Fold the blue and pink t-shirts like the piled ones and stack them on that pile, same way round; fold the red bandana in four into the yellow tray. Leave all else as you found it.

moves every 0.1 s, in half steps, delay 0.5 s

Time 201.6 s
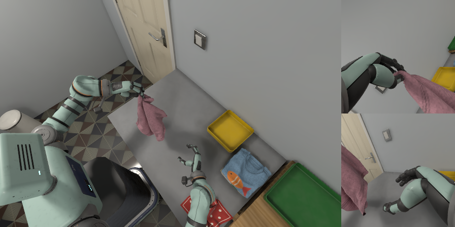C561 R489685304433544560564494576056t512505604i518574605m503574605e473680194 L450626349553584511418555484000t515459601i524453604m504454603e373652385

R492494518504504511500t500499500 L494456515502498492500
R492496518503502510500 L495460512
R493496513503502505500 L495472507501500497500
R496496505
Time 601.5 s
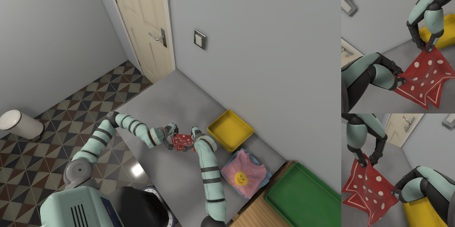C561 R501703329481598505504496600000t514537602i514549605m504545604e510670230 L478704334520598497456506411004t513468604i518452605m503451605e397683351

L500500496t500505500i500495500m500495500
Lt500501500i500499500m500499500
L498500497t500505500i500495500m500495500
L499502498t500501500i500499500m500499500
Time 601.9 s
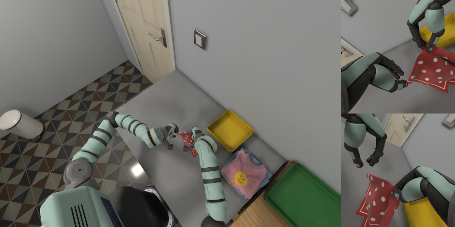C561 R501703329481598505505496600000t514537602i514549605m504545604e510670230 L478704334520598497456506411012t513473605i518449605m503448605e397683351

L499504498t500505500i500495500m500495500
L498504497t500501500i500499500m500499500
L498506497t500504500i500495500m500496500
L499508498t500501500i500499500m501500500
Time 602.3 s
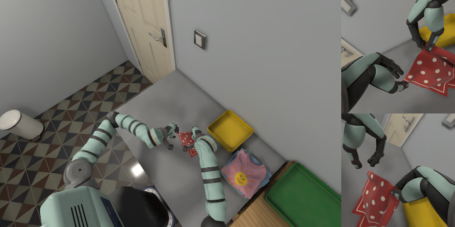C561 R501703329481598505505496600000t514537602i514549605m504545604e510670230 L478704334520598497456506411018t513476605i518446605m503445605e397684351

L501510497t500504500i500496500m500496500
L500510496
L498506497t500503500
hold
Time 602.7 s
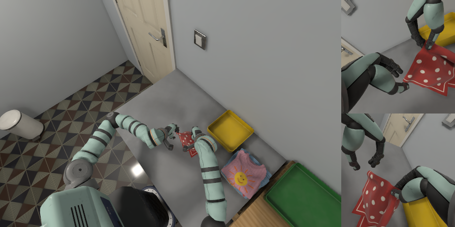C561 R501703329481598505505496600000t514537602i514549605m504545604e510670230 L478706334520598497456506411025t513479605i518442605m503442605e397685351

L499498498
hold
hold
R498492497 L493492495
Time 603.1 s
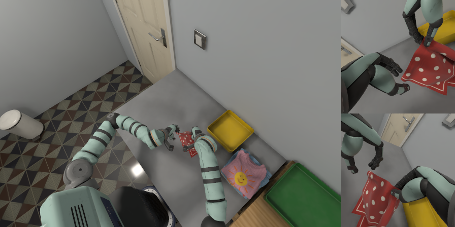C561 R501703329481598505505496600000t514537602i514549605m504545604e510670230 L478709334520598497456506411032t512483605i518438605m503438605e396687350

R498484497500498500500 L483486494501504502500
R495478496501496497500 L475480491
R493474495501496497500 L467478491501504502500
R491472496501494497500 L466478492500506504500
R488474495501494497500 L462478494500508504500m500501500
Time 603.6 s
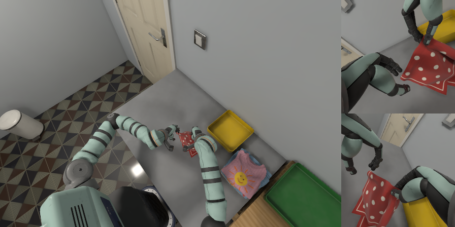C561 R501703329481598505505496600000t514537602i514549605m504545604e510669230 L478709334520598497456506411034t512484605i518438605m503437605e396687351

R486474496498494497500 L460478497502508503500
R484474495500494496500 L460478502502508503500t500499500i500501500
R479478496501494497500 L461480508500508504500
R479482496501494497500 L464484513500508504500
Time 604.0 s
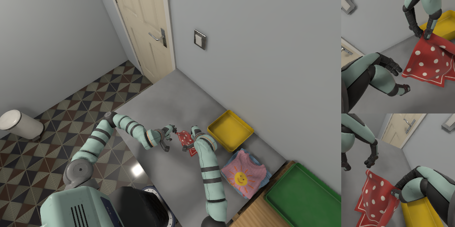C561 R501700329482598505502496600000t514537602i514549605m504545604e511668230 L473706333519598497453507412034t512484605i518438605m503437605e392684352

R476484495499492498500 L466486521502514503500
R472488495500494500500 L466488526504518503500e446510498
R468490495500494500500 L465490528504520503500
R463490495500494500500 L465492531505520504500
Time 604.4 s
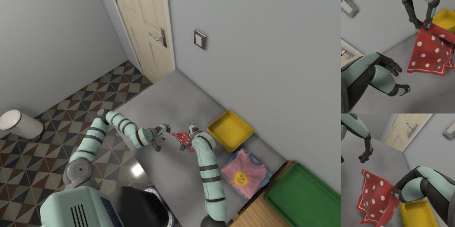C561 R498695328484599504497496600000t514537602i514549605m504545604e510665231 L465702333517599497448506415033t512484605i518438605m503438605e385679354

R460490495500494500500 L463492532505520504500
R458492494 L462492530502518503500
R456492495500496500500 L464492529502518503500
R457494496501494502500 L465494528504516503500i500501500m500501500e453506485
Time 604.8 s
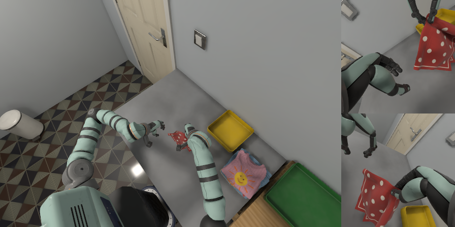C561 R492692328485599503492496600000t514537602i514549605m504545604e510663232 L456699339514599497438506422032t512483605i518439605m503438605e370679355

R457496496 L467496527504514503500
R460496497500496500500 L469496526504514503500
R464494497500496500500 L472496524504512503500
R469496497 L475496521502510503500
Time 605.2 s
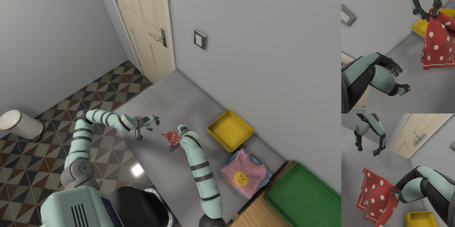C561 R483691328486599502488496599000t514537602i514549605m504545604e509662233 L448698347510599497427506432032t512483605i518439605m503438605e356677353

R479498496500498500500 L483498511501508502500
hold
R500496496
hold
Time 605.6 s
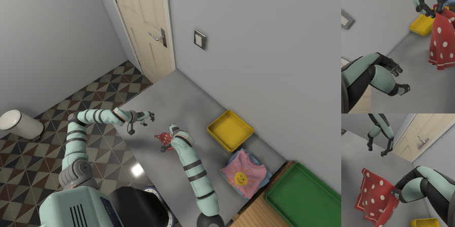C561 R474690328485599502485496599000t514537602i514549605m504545604e507661235 L441698353509600498419506441031t512483605i518440605m503439605e347678349

hold
hold
hold
hold
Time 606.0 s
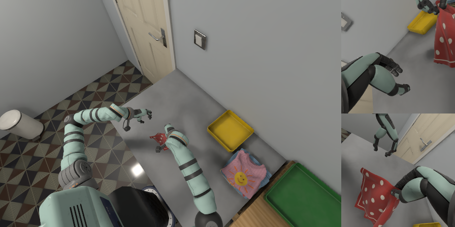C561 R470690328485599501484496599000t514537602i514549605m504545604e506661236 L438698356508600498417506445031t512483605i518440605m503439605e345678348

hold
hold
hold
hold
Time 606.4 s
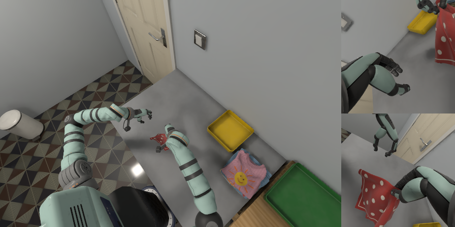C561 R470690328485599501484496599000t514537602i514549605m504545604e506661236 L438698356508600498417506445031t512483605i518440605m503439605e345678348

hold
hold
hold
hold
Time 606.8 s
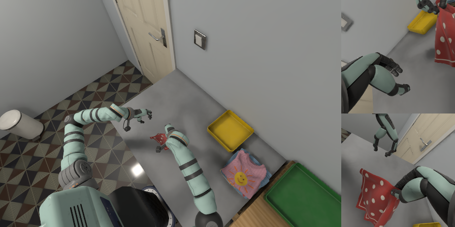C561 R470690328485599501484496599000t514537602i514549605m504545604e506661236 L438698356508600498417505445031t512483605i518440605m503439605e345678348

hold
R503506496
R510514497500502500500
R514518497500504500500
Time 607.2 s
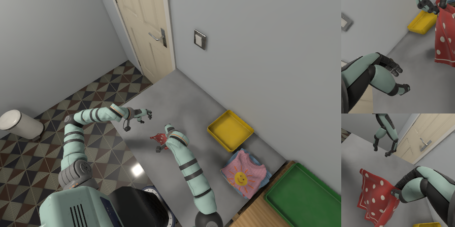C561 R470690328485599501484496599000t514537602i514549605m504545604e506661236 L438698356508600498417505445031t512483605i518440605m503439605e345678348

R514520497
R516520496502504499500
R519522497
R520522496501504497500
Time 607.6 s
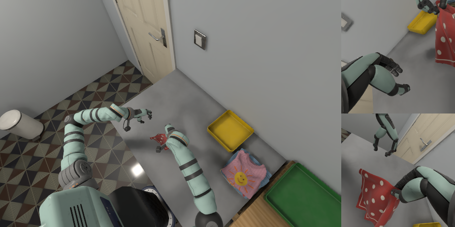C561 R471691328485599501484496599000t514537602i514549605m504545604e506662236 L438698356508600498417506445031t512483605i518440605m503439605e345678348

R521520497
R523522496501504497500
R527522494500504496500
R529520495500504496500
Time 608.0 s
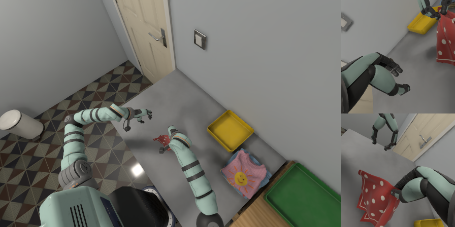C561 R475697328485599502487496599000t514537602i514549605m504545604e508666234 L438698356508600498417505445031t512483605i518440605m503439605e345678348

R528520496501504497500e504508495
R528520496503504496500
R529520498502504495500
R528520496500504496500
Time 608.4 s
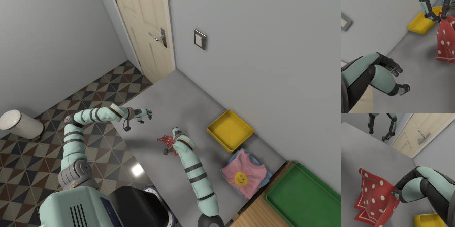C561 R480702327487599503489496599000t514537602i514549605m504545604e509669233 L438698356508600498417505445031t512483605i518440605m503439605e345678348

R525520495
R523518496501502497500
R523518496501502497500
R523516496501502497500
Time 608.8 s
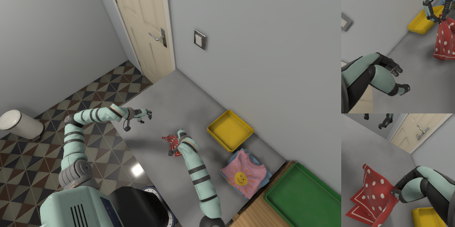C561 R486707327490599503492496600000t514537602i514549605m504545604e510670231 L438698356508600498417505445031t512483605i518440605m503439605e345678348

R521514497501502497500
R519512497
R516510496499502498500
R510504497
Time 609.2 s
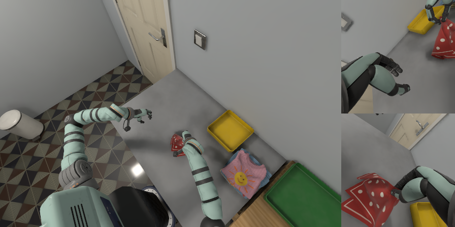C561 R492712327492600504494496600000t514537602i514549605m504545604e511673230 L438698356508600498417506445031t512483605i518440605m503439605e345678348

R503500496
hold
hold
hold
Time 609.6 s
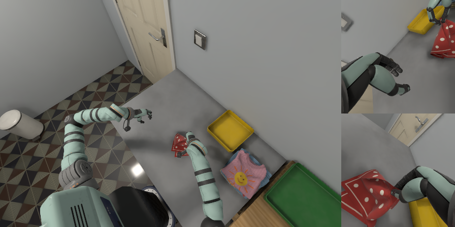C561 R496716327494600504495496600000t514537602i514549605m504545604e511675229 L438698356508600498417506445031t512483605i518440605m503439605e345678348

hold
R500492488 L507498501500504500500
R499488478502502499500 L516498505503508501500
R499486473 L522500506503510501500
R498486471501504502500 L524502505503512501500
R499488469 L525502504503512501500
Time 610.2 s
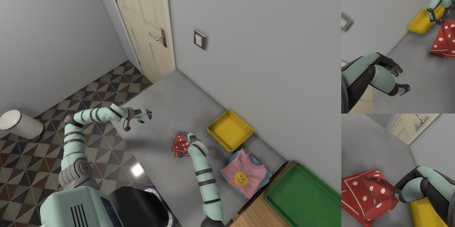C561 R498717327494600503496497600000t514537602i514549605m504545604e511675229 L438698356508600498417505445031t512483605i518440605m503439605e345678348

R499490466500502500500 L528504505503514501500
R498494464500502500500 L529504507503514501500
R498498463500504500500 L531506506503514501500e537528505
R499500462499504498500 L531506503503516501500
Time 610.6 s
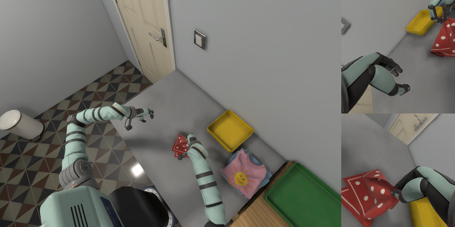C561 R498715323495600504497496600000t514537602i514549605m504545604e514674224 L442699357507600499413505450031t512483605i518440605m503439605e349680350

R501504461 L533508502503516501500
R501508461499502498500 L533508502503516501500
R501508461 L535508501503516501500
R501510465500504500500 L534510499502516499500
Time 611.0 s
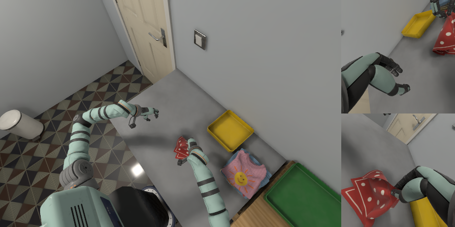C561 R497714317495600505499495600000t514537602i514549605m504545604e516674219 L448700359506600500409505459031t512483605i518440605m503439605e354683351

R503512469 L534512499501516497500
R502514471498502501500 L531512499501514497500
R503518473498502501500 L530512497502514499500
R504518475500504500500 L530514497502514499500
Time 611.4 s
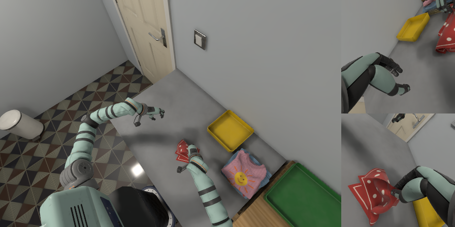C561 R498716308496600504502496600000t514537602i514549605m504545604e520674210 L456703360505600501404505472031t512483605i518440605m503439605e364688352

R504520477 L529512495502512499500
R504520482500502500500 L527510494500510500500
R503516485 L522508495500510500500
R501508490 L511504496
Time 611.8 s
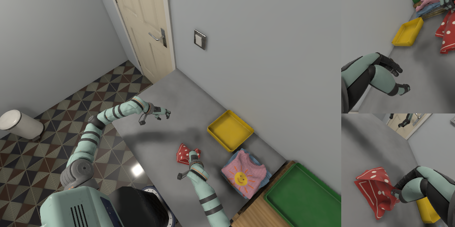C561 R498719302496600504504496600000t514537602i514549605m504545604e521676206 L463706361506600500402506482031t512483605i518440605m503439605e370691351

L503500496
hold
hold
hold
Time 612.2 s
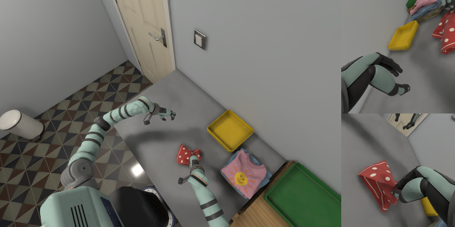C561 R499724297496600504506496600000t514537602i514549605m504545604e521679201 L470710360506600500400506492031t512483605i518440605m503439605e378694350

hold
hold
R499498498
hold
hold
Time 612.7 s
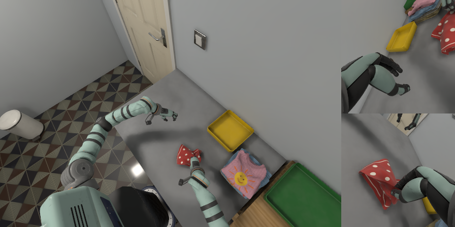C561 R499725297496600504506496600000t514537602i514549605m504545604e521679201 L471710360506600500400506494031t512483605i518440605m503439605e378695350

R499496498
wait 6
R500498496 L510496492500502500500
R499498494500502500500 L520498487500506500500
R499500494 L527500483502508499500
R498500492 L529502482502508499500
R497498490 L530502479499508498500e536512491
R497498490 L532504475500510500500e540514489
R498500492 L536504473500510500500
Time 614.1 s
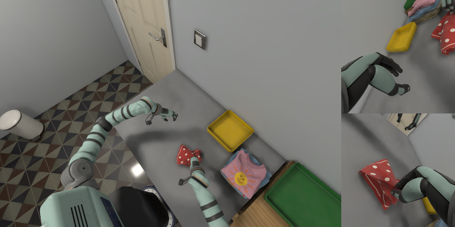C561 R499725297496600504506496600000t514537602i514549605m504545604e521679201 L472710359506600500400506494031t512483605i518440605m503439605e379695350

R500500491501502502500 L536506471500512500500
R499500489 L535506469502512499500
R499500489 L536508466502512499500
R497500490 L538508465500512500500
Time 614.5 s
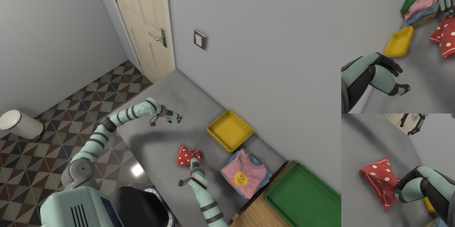C561 R499726295496600504507496600000t514537602i514549605m504545604e522680199 L479712355506600500400506501031t512483605i518440605m503439605e387697349

R497500490 L537510464499514498500
R499500489499500503500 L537510464499514498500
R498500488499502503500 L535510464500512500500
R496500489 L534510463502512499500
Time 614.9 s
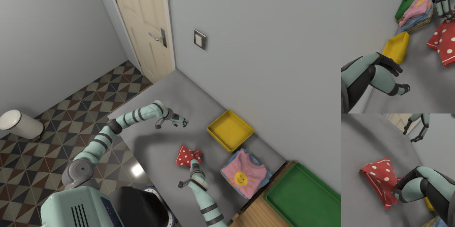C561 R499726294495600505508496600000t514537602i514549605m504545604e522680198 L486714350506600500401506509031t512483605i518440605m503439605e393698347

R497500490 L533512461502512499500
R497500490 L529514461500510500500
R497500490 L526514460500508500500
R497500490 L524514461499508498500
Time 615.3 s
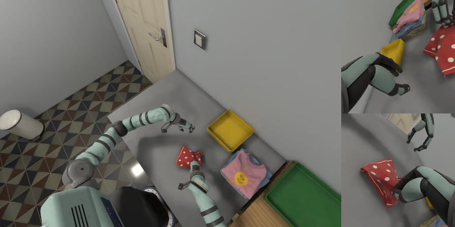C561 R499727292495600504508496600000t514537602i514549605m504545604e522680196 L495717342506600498402506519031t512483605i518440605m503439605e401699344

R497500490501502502500 L522512461499510498500
R498500492 L516514463500508500500
R498500492 L515512464500508500500
R498500492 L514510467500508500500
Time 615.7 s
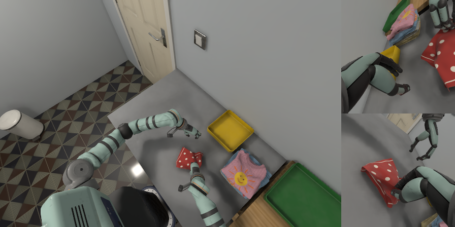C561 R499728290494600504508496600000t514537602i514549605m504545604e522681194 L502720334506600498404506528031t512483605i518440605m503439605e409700340

L510510469502506499500
R497498495 L510510472502504499500
R497498495498500501500 L505508476500504500500
L501502486
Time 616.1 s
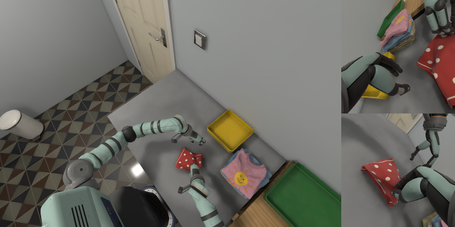C561 R498728288493600505509496599000t514537602i514549605m504545604e522681192 L508724325506600498406506535031t512483605i518440605m503439605e415702335

L500500496
hold
L497496499
hold
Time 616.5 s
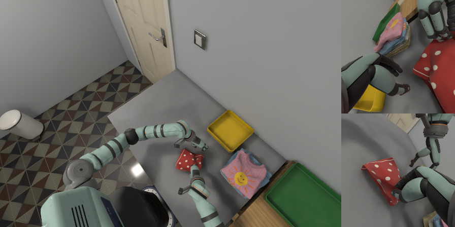C561 R498729287494600505509496599000t514537602i514549605m504545604e522682191 L510727319506600498408506538031t512483605i518440605m503439605e417703333

hold
hold
R496496500 L497498502
hold
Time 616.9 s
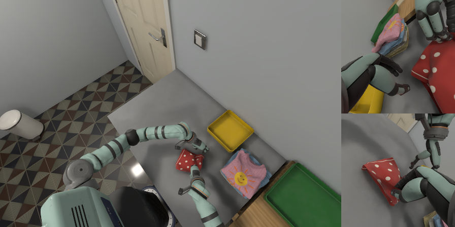C561 R498729287493600504509497599000t514537602i514549605m504545604e522681191 L511728317506600498408506539031t512483605i518440605m503439605e417703332

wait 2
R498498497504500500500 L502496487
R498498497509500500500 L505498476499502498500
R498498497510500501500 L506500469e513508482
R499496498510500501500 L507504467500502500500i500499500e516508480
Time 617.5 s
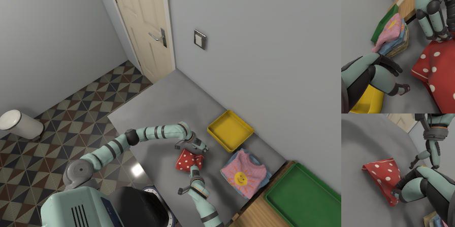C561 R498729287493600504509497599000t514537602i514549605m504545604e522681192 L511728318506600498408506539031t512483605i518440605m503439605e417703332

R499496498513500499500 L509506467
R498498497513500499500 L509510470500504500500
R498498497513500499500 L505512476
R496498497514500501500 L501514486500502500500
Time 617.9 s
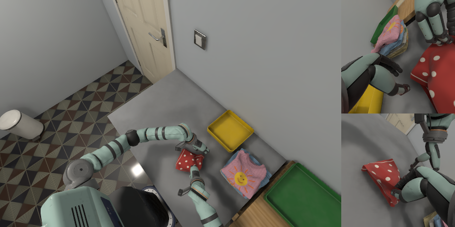C561 R498729287493599509509492599000t514537602i514549605m504545604e522683189 L512728314506600497409507540031t512483605i518440605m503439605e418704330

R496498497514500501500 L500518491
R498498497515500498500 L498520497
R499498498513500499500 L497522499
R497498499512500500500 L497524499
